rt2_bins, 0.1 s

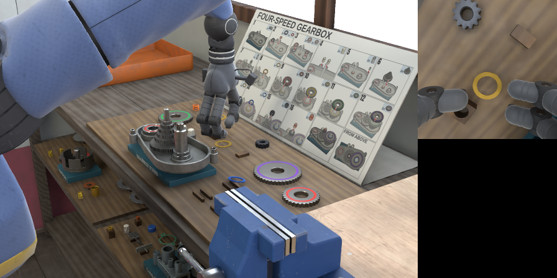R 734 -128 48, 0 0 -100, -98 -19 0, 41, tips 0 -32 159, 15 31 160, -15 31 160. Base. Camera -299 -922 597, 71 58 -40, 62 -78 -2

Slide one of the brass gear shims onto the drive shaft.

0 128 128 124 128 128 128 187 128 128 128 128 128 128 128 128 128 128 128 128
